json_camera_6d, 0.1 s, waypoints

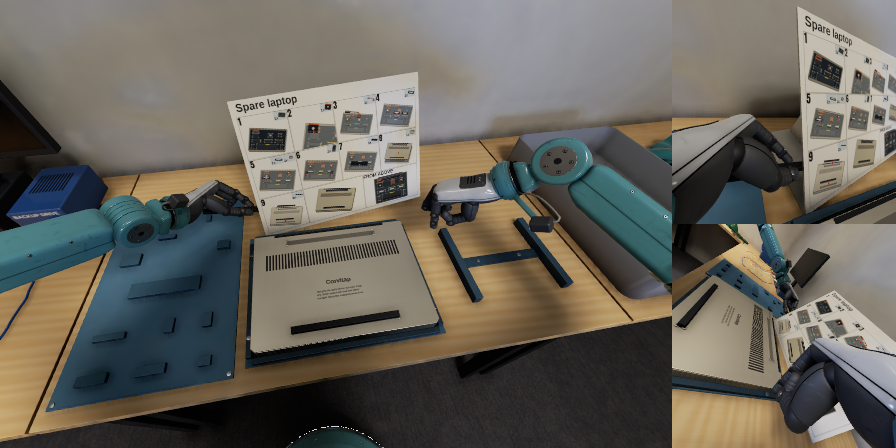R 203 -1 561, -13 59 80, -93 -36 11, 0, tips 21 44 80, 17 48 124, 6 44 75. L -203 -37 626, 77 29 56, 17 76 -62, 1, tips 16 -36 124, 16 -58 126, 6 -45 62. Base. Camera 530, 0 -63 -77
{"right": {"position": [0.203, -0.001, 0.561], "rotation": [-0.352, 0.724, -0.593, -0.927, -0.358, 0.114], "gripper": 0.000, "thumb": [0.021, 0.044, 0.080], "index": [0.017, 0.048, 0.124], "middle": [0.006, 0.044, 0.075]}, "left": {"position": [-0.203, -0.037, 0.626], "rotation": [0.610, -0.577, -0.544, 0.169, 0.765, -0.622], "gripper": 0.001, "thumb": [0.016, -0.036, 0.124], "index": [0.016, -0.058, 0.126], "middle": [0.006, -0.045, 0.062]}, "base": [0.000, 0.000, 0.000]}

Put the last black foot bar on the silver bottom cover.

{"right": {"position": [0.207, -0.005, 0.563], "rotation": [-0.364, 0.719, -0.591, -0.922, -0.369, 0.119], "gripper": 0.000, "thumb": [0.021, 0.044, 0.081], "index": [0.017, 0.047, 0.125], "middle": [0.006, 0.044, 0.075]}, "left": {"position": [-0.146, -0.023, 0.616], "rotation": [0.611, -0.577, -0.542, 0.168, 0.764, -0.624], "gripper": 0.000, "thumb": [0.017, -0.045, 0.121], "index": [0.017, -0.048, 0.122], "middle": [0.006, -0.044, 0.063]}, "base": [0.000, 0.000, -0.001]}
